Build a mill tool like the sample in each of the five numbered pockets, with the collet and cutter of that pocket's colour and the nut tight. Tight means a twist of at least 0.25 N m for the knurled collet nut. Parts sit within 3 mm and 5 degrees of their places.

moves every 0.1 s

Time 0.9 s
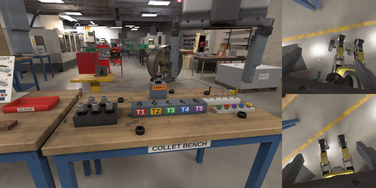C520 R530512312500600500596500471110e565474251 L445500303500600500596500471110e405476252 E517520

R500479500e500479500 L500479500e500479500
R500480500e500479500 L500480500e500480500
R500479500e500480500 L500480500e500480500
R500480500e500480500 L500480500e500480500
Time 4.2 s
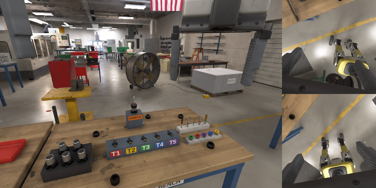C520 R530514312500600500596500471110e566474251 L445502303500600500596500471110e405477252 E517520

R502500500 B563496432
B561496433
B557497438
B550497446
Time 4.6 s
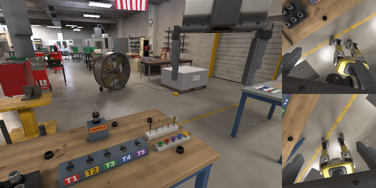C520 R531514312500600500596500471110e566474250 L445502303500600500596500471110e404477251 E517520

B541498455
B530499467
B517500481
R498499498 L498499497 B506500496
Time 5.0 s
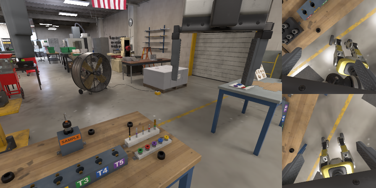C521 R531514312500600500596500471110e565474250 L445502303500600500596500471110e404476251 E517520

R497498498 B503500508
R498499498 B508500519
B515500529
L500501503 B521501538
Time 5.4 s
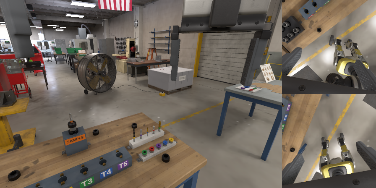C520 R530514312500600500596500471110e566474251 L445502303500600500596500471110e404477252 E517520

R500500502 B525501547
R498500501 B529501556
L499500500 B533502564
B536502569
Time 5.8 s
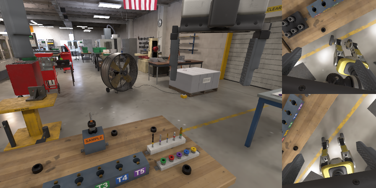C520 R530514312500600500596500471110e565474251 L445502303500600500596500471110e404477252 E517520

B538503574
L499500500 B540503577
B540503579
R499500500 B540503579
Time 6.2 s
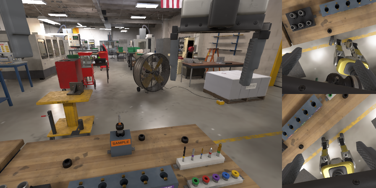C520 R530514312500600500596500471110e565474251 L445502303500600500596500471110e404477251 E517520

B540503578
B539502575
B536502571
B533502565
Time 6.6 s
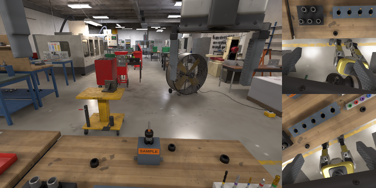C520 R530514312500600500596500471110e565474251 L445502303500600500596500471110e404477251 E517520

R500499499 B530502559
B526502551
B522501542
B517500532
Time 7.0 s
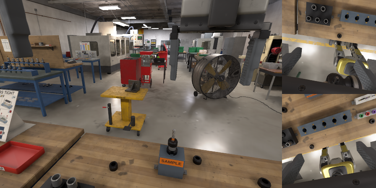C520 R530514312500600500596500471110e565474251 L445502303500600500596500471110e404477251 E517520

L501500499 B511500523
R501500499 B506500512
hold
R501500499 L501499500
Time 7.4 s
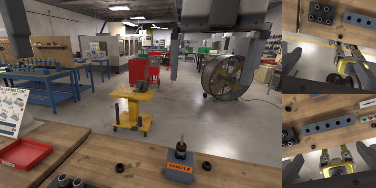C520 R530514312500600500596500471110e566474251 L445502303500600500596500471110e404477252 E517520

hold
L500500500
hold
hold
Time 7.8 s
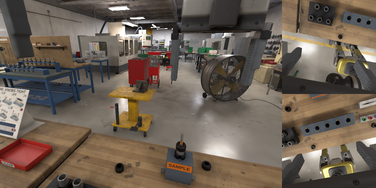C520 R530514312500600500596500471110e566474251 L445502303500600500596500471110e404477252 E517520

hold
E499502
E492519
E478548
E463582
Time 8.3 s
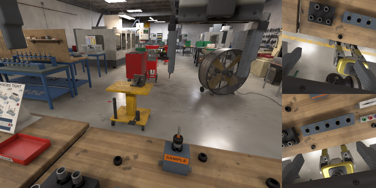C524 R528512313500600500597500474110e565472253 L442500302500600500597500474110e403475249 E515524

E452605
E449612
E455598
E469567
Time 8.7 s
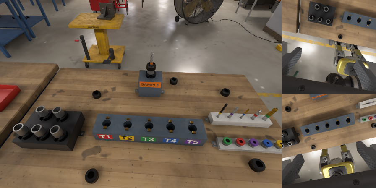C550 R509503322500600500600500495110e558463271 L428490294500600500600500495110e401465234 E503550

hold
hold
hold
hold
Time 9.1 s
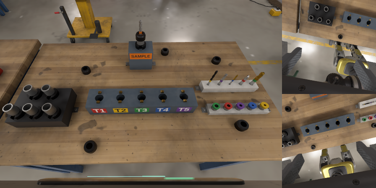C557 R504500325500600500600500500110e556461277 L425488292500600500600500500110e401463231 E500557

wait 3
L499500500
L495501499500498500500
L489502498501495499500
L482504497502493498500
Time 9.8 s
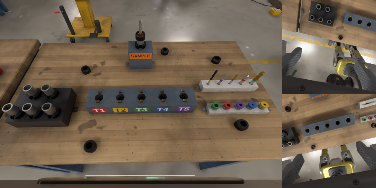C557 R504501325500600500600500500110e556461277 L422489291501600501600499505110e399464230 E500557

L475506495503490498500e489511487
L470510494502488497500e487513484
L466513493502486497500e484518484
L464518493502485496500e481523484
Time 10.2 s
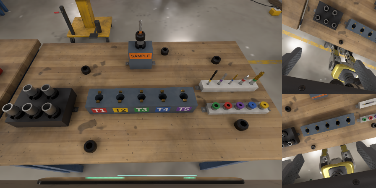C557 R504500325500600500600500500110e556461277 L408494288505600505597494524110e393471223 E500557

L462523492502485495500e479527484
L463529492501485494500
L466535494499485494500
L470540497498486494500
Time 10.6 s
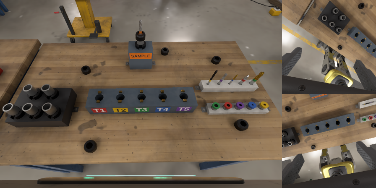C557 R504501325500600500600500500110e556461277 L393508285513599508588485545110e384485217 E500557

L475544501497488494500e480539498
L482546504497490494500e480542504
L490547508496492495500e482541509
L498547513496494497500e485537513
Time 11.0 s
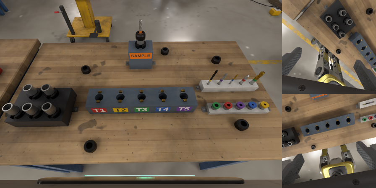C557 R504500325500600500600500500110e556461277 L386525287520598506580480557110e375502218 E500557

L505545517496497498500e487535519
L510541520496499500500e489533524
L514536522496501502500e492527528
L518531522497502503500e494522529
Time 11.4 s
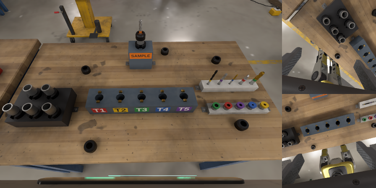C557 R504500325500600500600500500110e556461277 L391545297520598500578484560110e371516228 E500557

L520526522498503504500e496518530
L521520521499503506500
L520517520500504507500
Re501500500 L519513518501504507500e502505525
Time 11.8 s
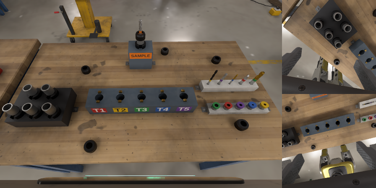C557 R504500325500600500600500500110e556461277 L400554306512599498583492556110e370522242 E500557

L516509515501503506500e502501522
L515506514502503507500e504500520
L512506511501503506500e504499517
Re501499500 L508503508501502504500e502497512
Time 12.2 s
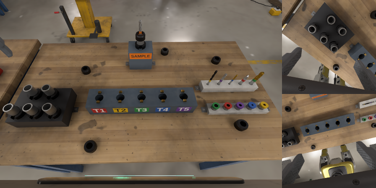C557 R504501325500600500600500500110e556461277 L405557311502600499585498552110e371523250 E500557

L506502506501502503500
L503501503
hold
L500500500
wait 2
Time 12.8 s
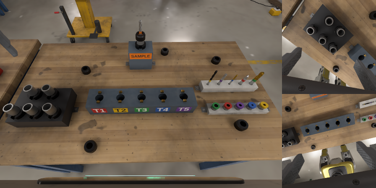C557 R504501325500600500600500500110e556461277 L407558313500600500586500551110e371523253 E500557

R505505499500501500500 L502504498500500500495
R511512498500502500493 L505510496500500500479
R520521498500503500500e527505501 L509519493
R528530497500504500491e537508502 L513528490500500500480
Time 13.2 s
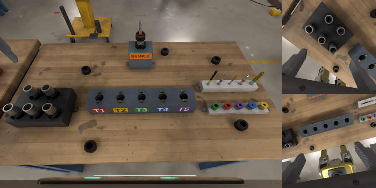C557 R509506324500600500600500498103e562461277 L409562311500600500586500551089e371523252 E500557

R534537495500505500500e544512503 L517536488
R537539494500506500494 L518540486500500500484
R538541495500506500500e543516500 L517538486
R537541495500506500493e541520501 L515532488500500500495
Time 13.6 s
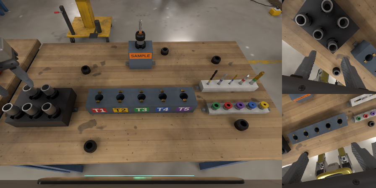C557 R524523322500600500599500489090e581467277 L416578305500600500586500551053e371525249 E500557

R537541495500506500500e538521499 L511522492
R538540495499506500494e538525499 L507513495
R538540494500506500500e536526497 L503506497
R537541495500506500494e535529495
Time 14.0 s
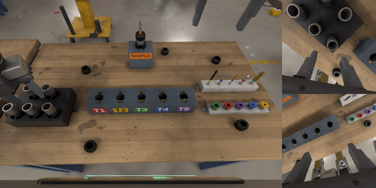C557 R541541320500600500598500480077e598477276 L419585303500600500586500551048e371526249 E500557

R537541495500506500500e535536495
R537541495500506500493e535541493
R538540494500506499500e533543490
R538540494500506499494e529541486
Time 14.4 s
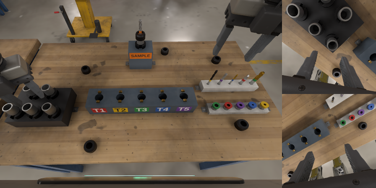C557 R557559318500600500596500471064e614495273 L419585303500600500586500551048e371526249 E500557

R537541495500506500500e526541482
R537541495500506500493e522537479
R538541495500506499500e518533477
R538540495500506499494e515530476
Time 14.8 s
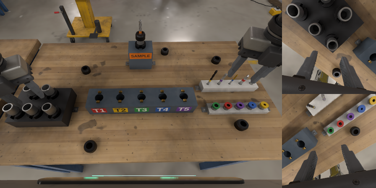C557 R574577315500600500593500463051e623511264 L419585303500600500586500551048e371526249 E500557

R537540495500506500500
R537540495500506500495
R535538495500506500500
R531534495500505500500
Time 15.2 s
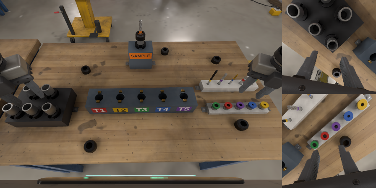C557 R590594313499600500589500454040e628520255 L419585303500600500586500551048e371526249 E500557

R523525497500504499500
R514515498e502508494 Le501500500
R506506499
R502502499500500500497
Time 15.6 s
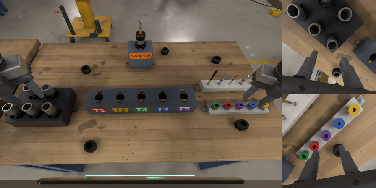C557 R597602312500600500587500451040e628523252 L419585303500600500586500551048e371526249 E500557

hold
hold
hold
hold
R500504505 L501505503
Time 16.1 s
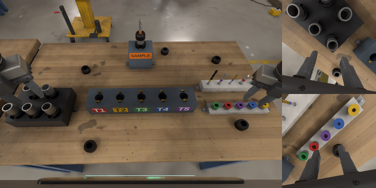C557 R597602312500600500587500451037e628523252 L419585303500600500586500551048e371526249 E500557

R501508509 L502510506
R502515510500501500500 L502515507
R502520509 L502520505
R501525505 L502525503
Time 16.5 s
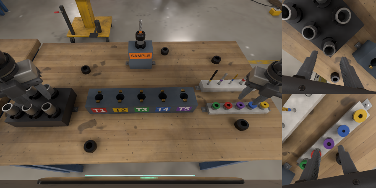C557 R597609316500600500587500451037e627523257 L420592305500600500586500551048e371528252 E500557

R500528502 L500528501
R500524500501500500500 L500529500
R500516500 L500528499e502502506
R500507499 L500522499e501501504
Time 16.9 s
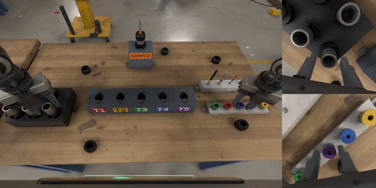C557 R597619316500600500587500450037e626526262 L420605305500600500586500551048e372531255 E500557

R500502500 L500514500
L500507500
hold
hold
L500500500501500500460
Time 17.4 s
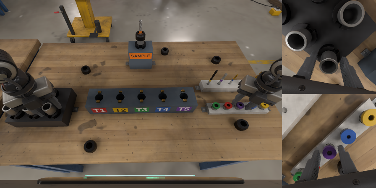C557 R597619316500600500587500450037e626526262 L420608305500600500586500551048e373531256 E500557

L500500500500500500460
L500500499500500501463
hold
L500499500
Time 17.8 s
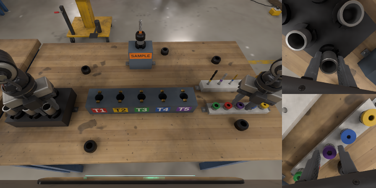C557 R597619316500600500587500451037e626526262 L420608305499600501586500551032e373531255 E500557

L500494500
L500486500
L500472501
L500459500
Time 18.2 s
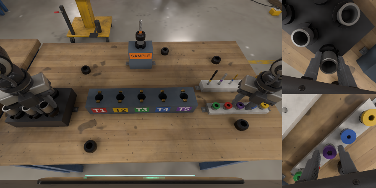C557 R597619316500600500587500450037e626526262 L420602305499600500586501551032e372530254 E500557

L501450500
L505449501
L514455502
L524465504
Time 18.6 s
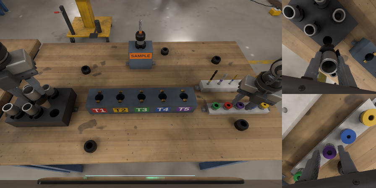C557 R597619316500600500587500450037e626526262 L423581305499600500586500551032e372526255 E500557

L536480506
L546494507
L552502507e522504548
L553503508e527503548
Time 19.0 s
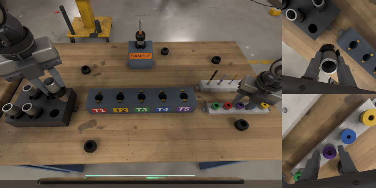C557 R597619316500600500587500450037e626526262 L442577308499600500586501551032e379528273 E500557

L552503508e534504547
L552504507e538504544
L553504507500500499500e540503540
L553502508
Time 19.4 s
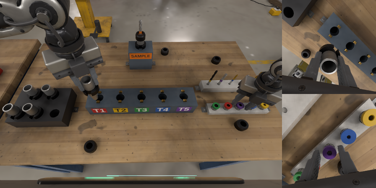C557 R597619316500600500587500450037e626526262 L465579312499600500586501551032e396529293 E500557

L552502508
L552502508
L552503507
L553503507
